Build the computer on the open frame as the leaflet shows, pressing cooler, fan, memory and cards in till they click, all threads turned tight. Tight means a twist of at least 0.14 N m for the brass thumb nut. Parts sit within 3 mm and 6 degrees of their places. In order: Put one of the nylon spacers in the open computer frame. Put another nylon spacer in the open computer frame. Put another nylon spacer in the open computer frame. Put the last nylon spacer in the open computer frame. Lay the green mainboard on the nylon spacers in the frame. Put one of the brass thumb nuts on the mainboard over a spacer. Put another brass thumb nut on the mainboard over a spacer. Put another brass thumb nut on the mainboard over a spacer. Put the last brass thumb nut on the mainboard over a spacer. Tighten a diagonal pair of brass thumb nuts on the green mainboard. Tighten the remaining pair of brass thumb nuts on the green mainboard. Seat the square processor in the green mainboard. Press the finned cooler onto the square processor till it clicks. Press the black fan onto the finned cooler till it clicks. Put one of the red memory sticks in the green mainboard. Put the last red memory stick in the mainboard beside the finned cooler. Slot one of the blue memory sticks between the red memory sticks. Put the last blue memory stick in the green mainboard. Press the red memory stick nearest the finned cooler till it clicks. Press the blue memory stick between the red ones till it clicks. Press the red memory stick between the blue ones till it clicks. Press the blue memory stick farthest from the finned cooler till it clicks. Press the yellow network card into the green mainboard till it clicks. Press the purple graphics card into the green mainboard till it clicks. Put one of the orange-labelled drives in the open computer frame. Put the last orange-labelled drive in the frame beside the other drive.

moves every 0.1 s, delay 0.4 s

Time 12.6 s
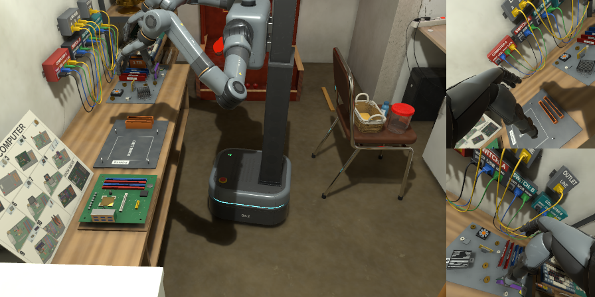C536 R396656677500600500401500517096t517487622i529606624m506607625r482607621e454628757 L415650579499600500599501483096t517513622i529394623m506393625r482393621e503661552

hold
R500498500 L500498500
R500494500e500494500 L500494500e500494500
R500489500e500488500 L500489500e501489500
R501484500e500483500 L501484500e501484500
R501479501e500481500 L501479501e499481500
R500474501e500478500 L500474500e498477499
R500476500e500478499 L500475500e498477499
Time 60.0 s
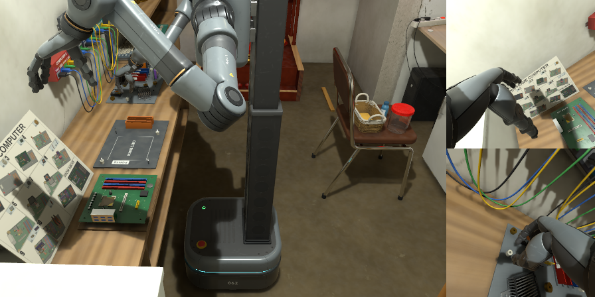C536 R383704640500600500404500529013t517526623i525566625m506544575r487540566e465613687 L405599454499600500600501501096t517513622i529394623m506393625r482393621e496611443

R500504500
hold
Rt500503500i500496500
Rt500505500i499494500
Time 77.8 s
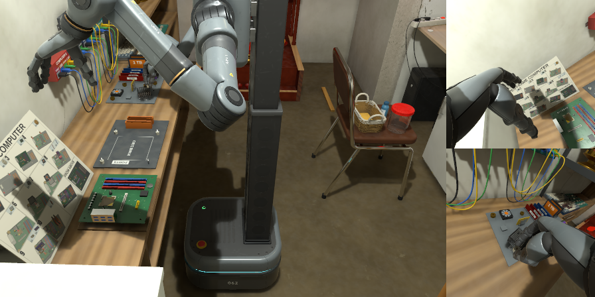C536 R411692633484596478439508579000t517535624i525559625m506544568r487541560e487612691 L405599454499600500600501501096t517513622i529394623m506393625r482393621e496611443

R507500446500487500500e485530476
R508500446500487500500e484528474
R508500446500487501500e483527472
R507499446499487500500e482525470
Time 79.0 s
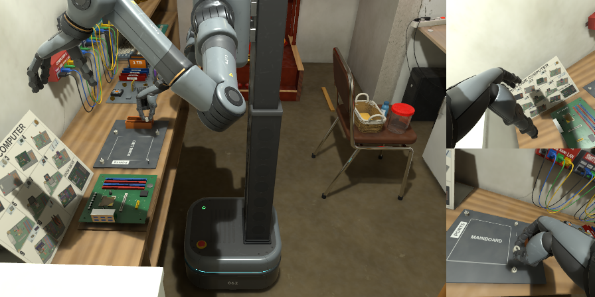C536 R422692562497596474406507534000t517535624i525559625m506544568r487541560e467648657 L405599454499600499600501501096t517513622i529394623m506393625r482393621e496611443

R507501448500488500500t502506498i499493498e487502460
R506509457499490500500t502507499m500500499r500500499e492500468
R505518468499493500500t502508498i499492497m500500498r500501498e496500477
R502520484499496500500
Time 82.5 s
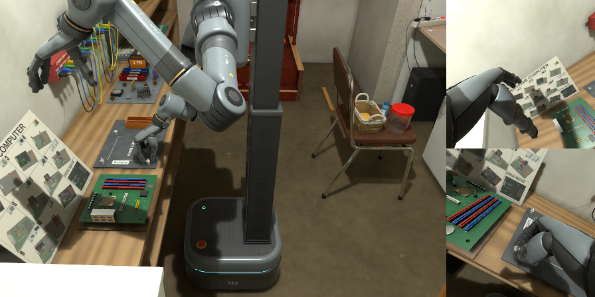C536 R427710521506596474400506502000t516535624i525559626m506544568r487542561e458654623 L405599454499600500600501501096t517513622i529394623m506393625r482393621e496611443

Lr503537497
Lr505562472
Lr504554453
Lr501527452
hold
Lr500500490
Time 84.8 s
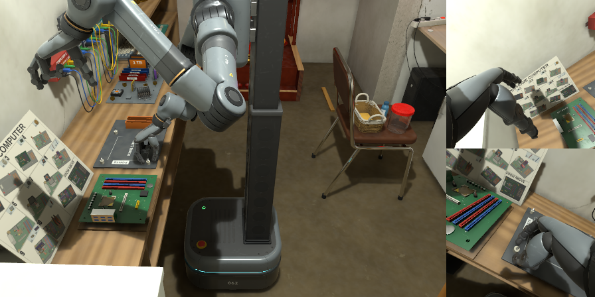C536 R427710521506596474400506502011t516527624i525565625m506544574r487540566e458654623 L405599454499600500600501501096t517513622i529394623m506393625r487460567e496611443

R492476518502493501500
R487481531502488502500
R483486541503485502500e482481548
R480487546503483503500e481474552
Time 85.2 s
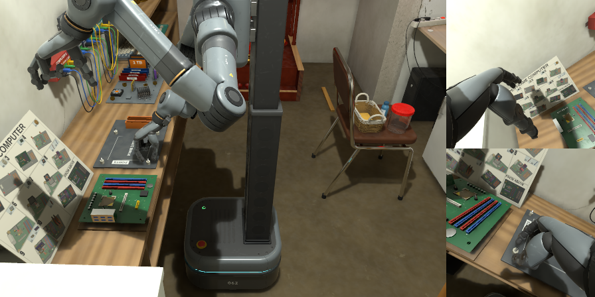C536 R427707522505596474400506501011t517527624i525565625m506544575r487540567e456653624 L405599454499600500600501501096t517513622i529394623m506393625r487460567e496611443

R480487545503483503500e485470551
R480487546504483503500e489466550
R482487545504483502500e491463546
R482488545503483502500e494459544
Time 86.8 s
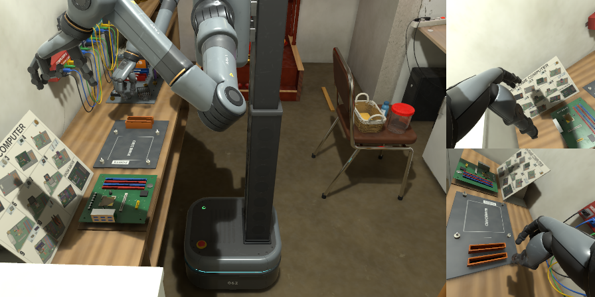C536 R398682593502600497440499420011t517527624i525565625m506544575r487540567e448593685 L405599454499600500600501501096t517513622i529394623m506393625r487460567e496611443

hold
hold
hold
L500501499
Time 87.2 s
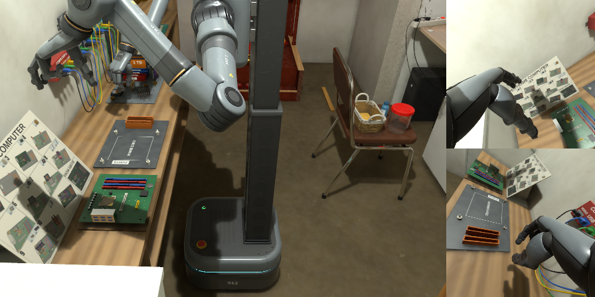C536 R393679603499600499450499413011t517527624i525565625m506544575r487540567e448581685 L405599454499600500600501501096t517513622i529394623m506393625r487460567e496611443

L500504496501497500500
L499510490502493500500e502509504
L498517483504488500500e501517507
L498526477506483500500e502524511
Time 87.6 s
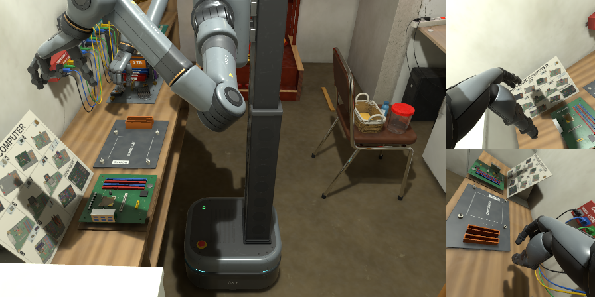C536 R393679604499600500451500413011t517527624i525565625m506544575r487540567e447580684 L405599454499600500600501501096t517513622i529394623m506393625r487460567e496611443

L499534473507479499500e503530514
L501543472507476499500e503534519
L503551473507473498500e503538524
L505558477508471497500e502539529
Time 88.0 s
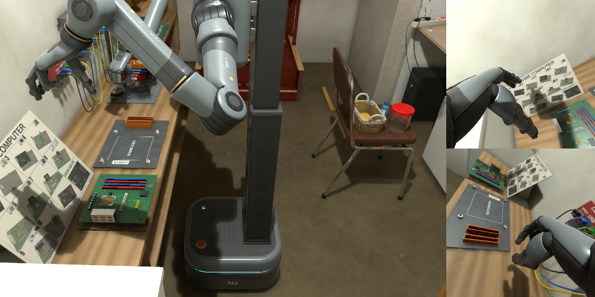C536 R393679604499600500451500413011t517527624i525565625m506544575r487540567e447580684 L404604449499600504599501514096t517513622i529394623m506393625r487460567e497615444

L507563482507470496500e501539534
L508564488506469495500e499538538
L509562495504470494500e497535541
L508557501501472494500e494531542
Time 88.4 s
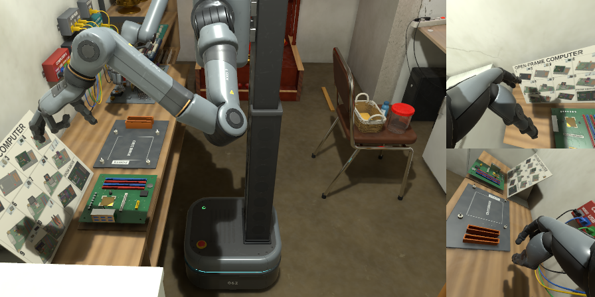C536 R393679603499600500451500413011t517527624i525565625m506544575r487540567e447580684 L405624437498599515587494549096t517513622i529394623m506393625r487460567e498629452

L506550506499475494500e492526541
L504541510497478494500e490522539
L503534513495480495500e489518538
L502529516495483495500e490514536
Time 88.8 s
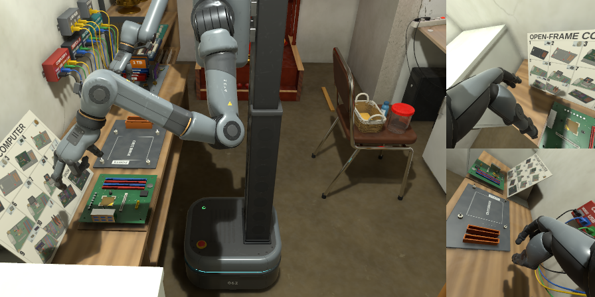C536 R393679603499600500451500413011t517527624i525565625m506544575r487540567e447580684 L408651433496597523557483581096t517513622i529394623m506393625r487460567e498645468

L501523519495486496500e490510533
L499516519495488496500e491508528
L499512517496491497500e492506524
L499508514497494498500e494504519
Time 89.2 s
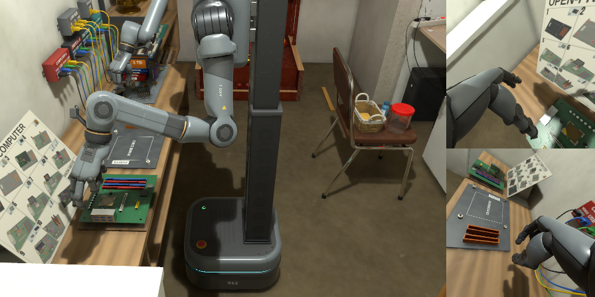C536 R393679603499600500451500413011t517527624i525565625m506544575r487540567e447580684 L410668438497598518527484595096t517513622i529394623m506393625r487460567e494655485

L499505510497496498500e496502513
L499503505498497499500
L500501502
hold
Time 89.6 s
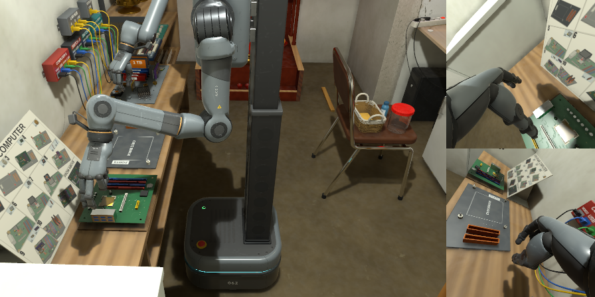C536 R393679604499600500451500413011t517527624i525565625m506544575r487540567e447580684 L410675445499599511511489599096t517513622i529394623m506393625r487460567e490659498

hold
L500501500t500499500m500501500
L500506500t500494502i499506501m500506500
L500513500t500489502i499511501m500512500e508499494
L500523500t500486501i499512501m500512500e515497486
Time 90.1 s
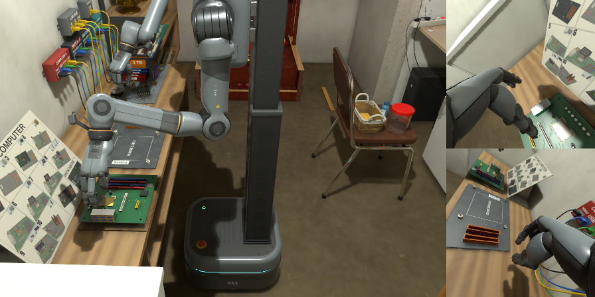C536 R393679604499600500451500413011t517527624i525565625m506544575r487540567e447580684 L410676447500600509507491599096t517513622i529394623m506393625r487460567e489659502

L501529499501501500500t500489500i499512500m500512500e518496482
L501526499t500491499i499512500m500512500e515496486
L501518500t500489500i499511500m500512500e509497491
L500508501t500487500i499511500m500512500e504499496
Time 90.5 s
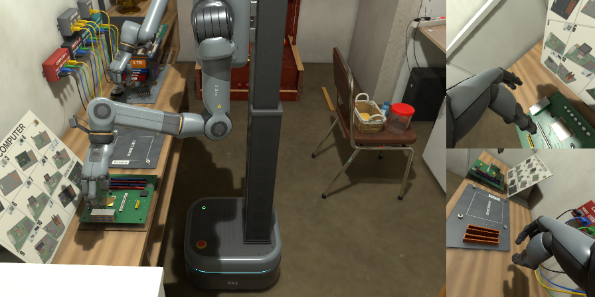C536 R393679604500600500451500413011t517527624i525565625m506544575r487540567e447580684 L409680447500600509507491599086t517505624i528403625m506402625r487460567e490659501

Lt500493500i500502500m500502500r500500499e502500498
Lt501480497i499508499m500508498r500500498
Lt500499500i500503500m500504500r500499500
Lt500495500i500505500m500505500
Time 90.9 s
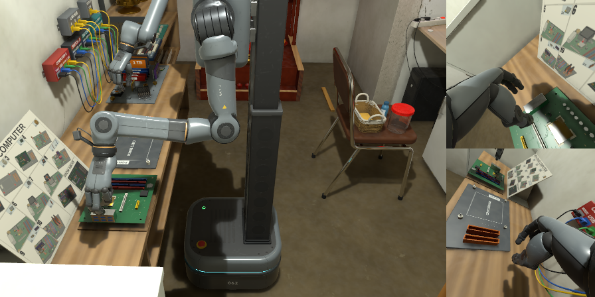C536 R393679603499600500451500413011t517527624i525565625m506544575r487540567e447580684 L410690447501600510508490599057t517491624i527417625m506417625r487460567e496657495

L500500500t499505501i500499500m500500501r500500501
Li500499500
Li500499500
L500501500t500502500
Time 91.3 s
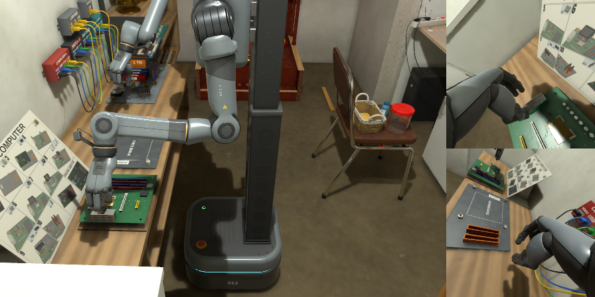C536 R393679603499600500451500413011t517527624i525565625m506544575r487540567e447580684 L410690447500600510508490599038t517479623i526424625m506424624r487460566e497657495

L500505501
L500511502500500499500
L500517502
L499522502
L500523501e505498496
L501521500e505498494
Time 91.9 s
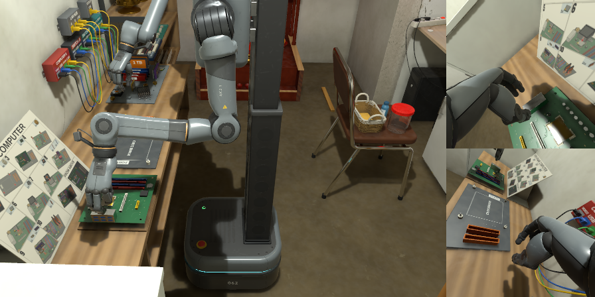C536 R393679604499600500451500413011t517527624i525565625m506544575r487540567e447580684 L410691447500600510508490599042t517482624i526424625m506424625r487460567e497658495

L501517499e503499497
L500512500
L500505500
hold
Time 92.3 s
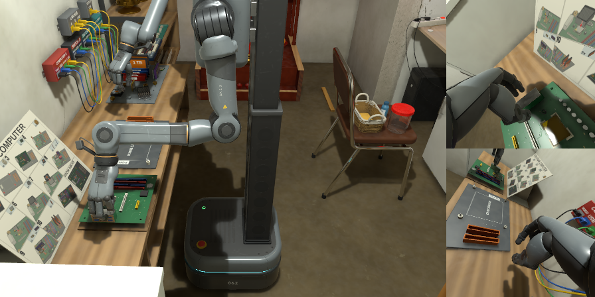C536 R393679604499600500451500413011t517527624i525565625m506544575r487540567e447580684 L409699448501600510508490599042t517483624i526424625m506424625r487460567e498657495

hold
Lt500495500i500505500m500505500
hold
Lt500495500i500505500m500505500
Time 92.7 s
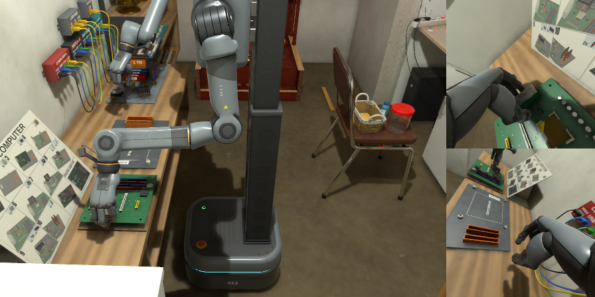C536 R393679603499600500451500413011t517527624i525565625m506544575r487540567e447580684 L409704448501600510508490599042t517483624i526424625m506424625r487460567e498657494

Lt500496500i500505500m500505500
Lt500496500i500505500m500505500
Lt500496500i500505500m500505500
Lt500496500i500505500m500505500
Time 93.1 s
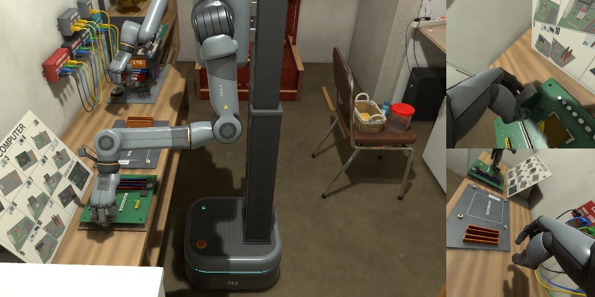C536 R393679603499600500451500413011t517527624i525565625m506544575r487540567e447580684 L409704448501600510508490599034t517479624i526428625m506428625r487460567e499657494

Lt500496500i500499500m500505500
Lt500501500i500498500m500505500
Lt501492498i500505499m500504498r500500499
Lt503474491i499515496m500511494r500500497
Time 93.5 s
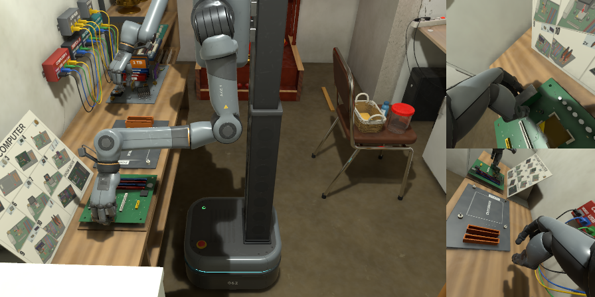C536 R393679603499600500451500413011t517527624i525565625m506544575r487540567e447580684 L409704448501600510508490599024t517474624i525434625m506434625r487460567e499657494

Lt505459481i498522492m500518490
Lt505457478i498522491m500520489r500500497
Li498522491m500521490r500500497
Lt506458479r500500497
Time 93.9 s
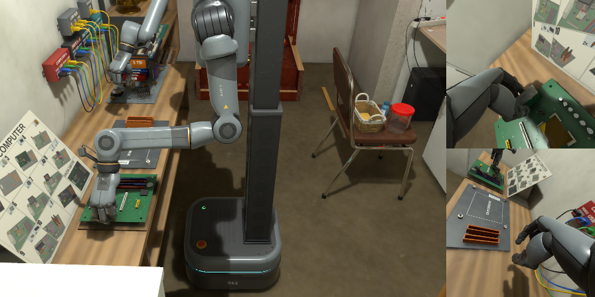C536 R393679604499600500451500413011t517527624i525565625m506544575r487540567e447580684 L409704448501600510508490599020t517473623i525435624m506437625r487460566e499657494

Lm500521489r500500497
Lr500500497
L500497500
L500491500r500499498
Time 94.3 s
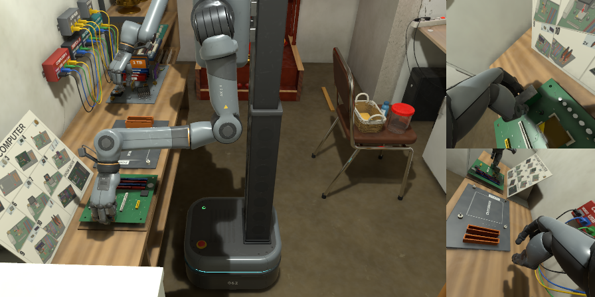C536 R393679603499600500451500413011t517527624i525565625m506544575r487540567e447580684 L409704448501600509508491599017t516471623i525436624m506437624r487460562e499657494

L500485501
L500480501
L500480506r500499499
L498481513
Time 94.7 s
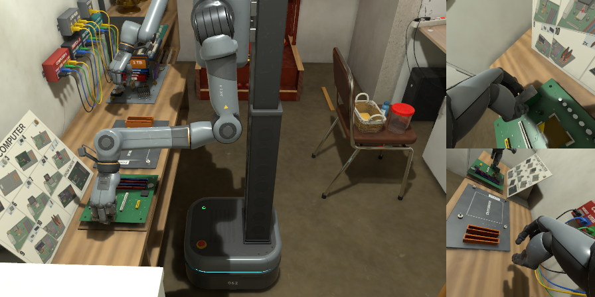C536 R393679603499600500451500413011t517527624i525565625m506544575r487540567e447580684 L409704448501600509508491599018t516471623i525436624m506437624r487460559e499657494

L497486525e501500499
L497493538e503499498
L497498547e502500504
L497498550e499501506
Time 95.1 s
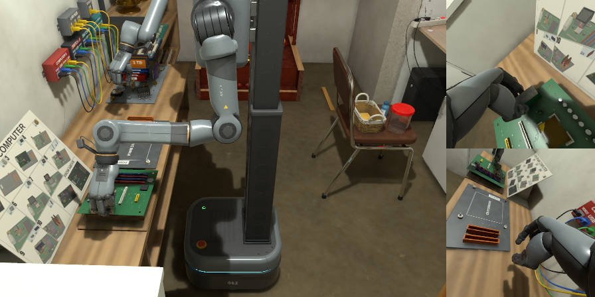C536 R393679603499600500451500413011t517527624i525565625m506544575r487540567e447580684 L409696449501600509508491599018t516471623i525437624m506437624r487458558e498657495

L496498550e497502506
L496499550e495502508
L496499551e492502504
L496499550e490502506
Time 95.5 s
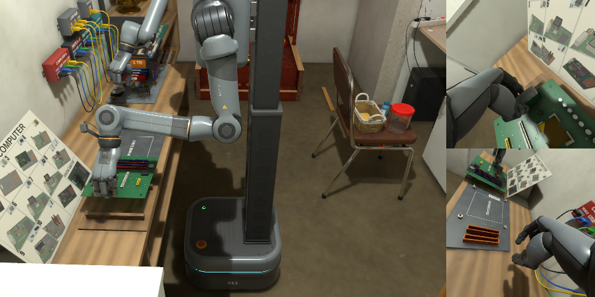C536 R393679603499600500451500413011t517527624i525565625m506544575r487540567e447580684 L408694466501600508508492599018t516471623i525437624m506437624r487458557e499657495

L496499549e489503514
L496499551e488504521
L497499549e488504522
L496498548e488502522
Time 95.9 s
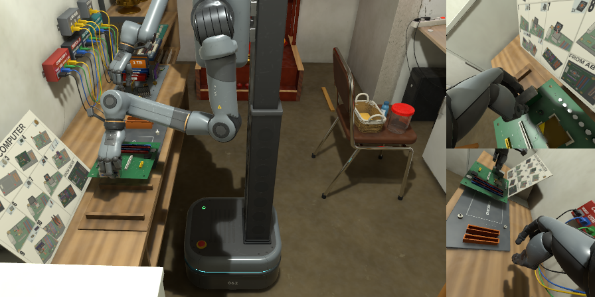C536 R393679604500600500451500413011t517527624i525565625m506544575r487540567e447580684 L406694488501600508508492599018t516471623i525437624m506437624r487458557e498658498

L497501539e490501518
L498506527
L500510514
L500511506t508457478m500520490r500499499
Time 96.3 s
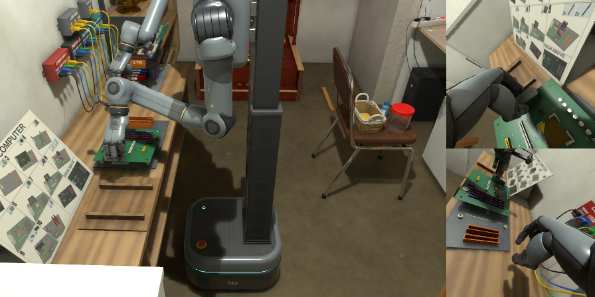C536 R393679604500600500451500413011t517527624i525565625m506544575r487540567e447580684 L405694509501600508508492599018t516471623i525437624m506437624r487458557e493659505

L501509501
hold
L500500499502500500500
hold
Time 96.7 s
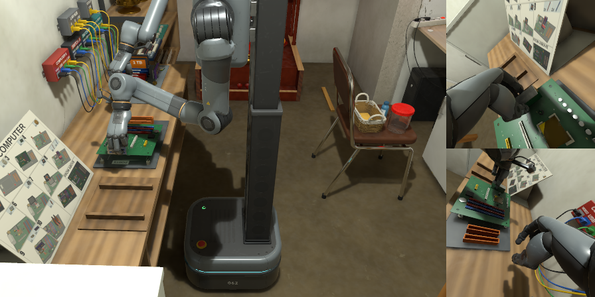C536 R393679604500600500451500413011t517527624i525565625m506544575r487540567e447580684 L404697520501600508508492599018t516471623i525437624m506438624r487458557e490660511

hold
hold
L500500499502500500500
L499502499503500500500
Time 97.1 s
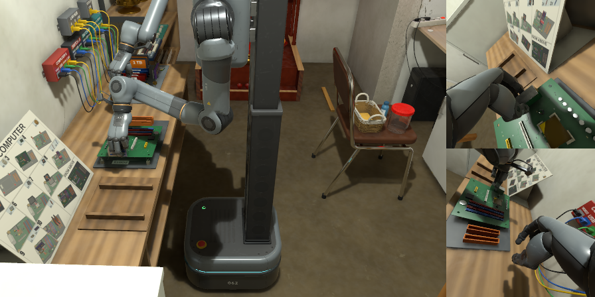C536 R393679604499600500451500413011t517527624i525565625m506544575r487540567e447580684 L404699520501600509508491599018t517472623i525437624m506438624r486457556e490660511

L498503498504500500500
L498504498504500500500
L499504498503500500500
L499503498503500500500
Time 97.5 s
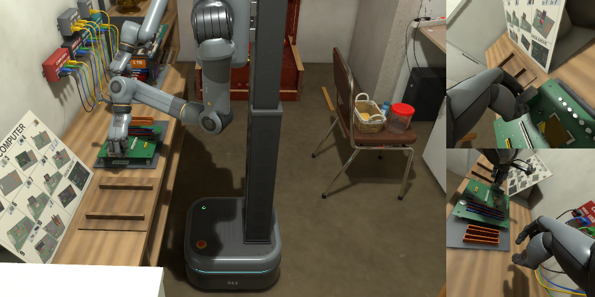C536 R393679604499600500451500413011t517527624i525565625m506544575r487540567e447580684 L404699519501599510508490599018t517472623i525437624m506438624r486457556e491660511

hold
hold
hold
hold
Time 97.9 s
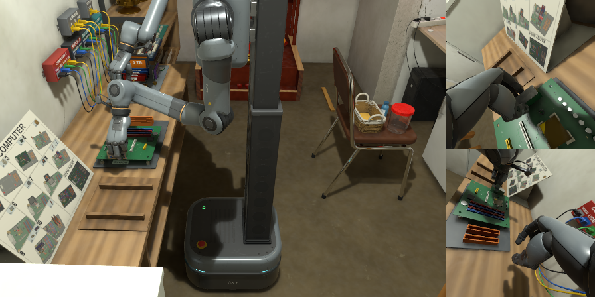C536 R393679603499600500451500413011t517527624i525565625m506544575r487540567e447580684 L403702519501599514508486599018t517472623i525437624m506438624r486457556e491660511

hold
L500501500
L500502500
L501503500
L501503500
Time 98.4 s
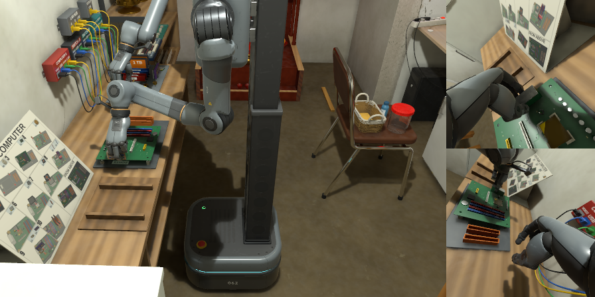C536 R393679604500600500451500413011t517527624i525565625m506544575r487540567e447580684 L403702519501599515508485599018t517472623i525437624m506438624r486457556e491660511

L500504500
L500504500
L500504500
L501504500
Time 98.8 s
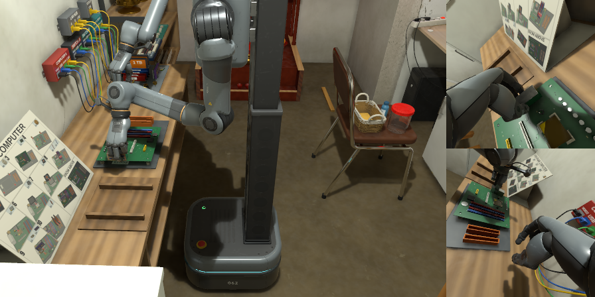C536 R393679604500600500451500413011t517527624i525565625m506544575r487540567e447580684 L403703519501599515508485599018t517472623i525437624m506438624r486457556e491660511

L501503500
hold
L500500500
hold
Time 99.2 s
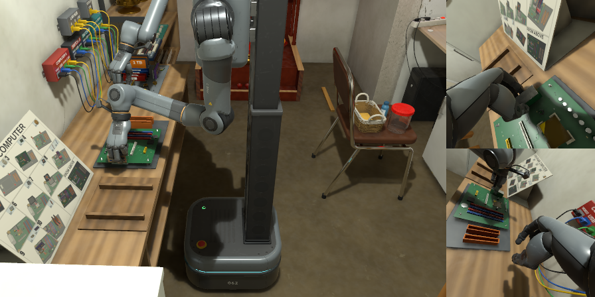C536 R393679604499600500451500413011t517527624i525565625m506544575r487540567e447580684 L403705519501599515508485599018t517472623i525437624m506438624r486457556e491660511

hold
hold
hold
hold
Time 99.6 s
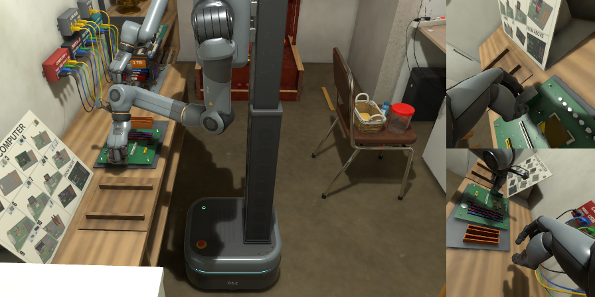C536 R393679604499600500451500413011t517527624i525565625m506544575r487540567e447580684 L403706519501599515508485599018t517472623i525437624m506438624r486457556e491660511

hold
hold
hold
hold
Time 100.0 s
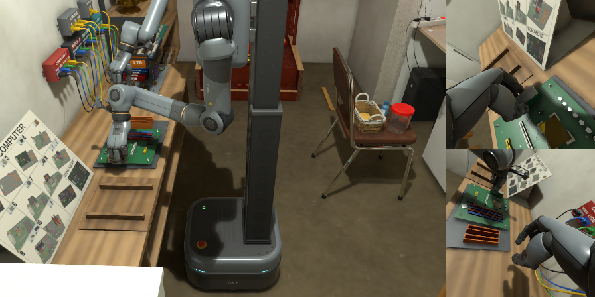C536 R393679604499600500451500413011t517527624i525565625m506544575r487540567e447580684 L403706519501599515508485599018t517472623i525437624m506438624r486457556e491660511

hold
Li498522491m500519491
hold
hold
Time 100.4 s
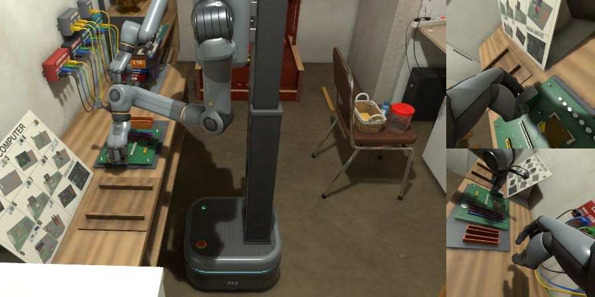C536 R393679604499600500451500413011t517527624i525565625m506544575r487540567e447580684 L403706519501599515508485599018t517472623i525437624m506438624r486457556e491660511

hold
hold
hold
hold
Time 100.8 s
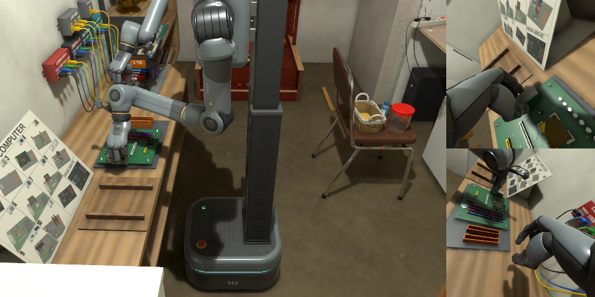C536 R393679604499600500451500413011t517527624i525565625m506544575r487540567e447580684 L403706519501599515508485599018t517472623i525437624m506438624r486457556e491660511

hold
hold
hold
hold
